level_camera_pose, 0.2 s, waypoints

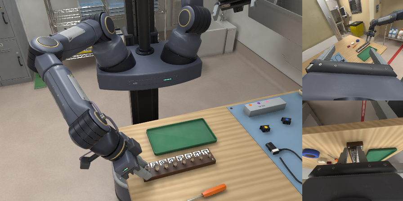R -32 593 476, 53 83 15, -28 1 96, 31. L 264 293 874, -31 20 -93, -87 34 36, 110. Camera 625, -1 60 80, 100 2 0
R492648369553583515472501596031 L566573469469520407413534536110

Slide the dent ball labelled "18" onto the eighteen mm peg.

R492645369553583515472501596031 L566573468
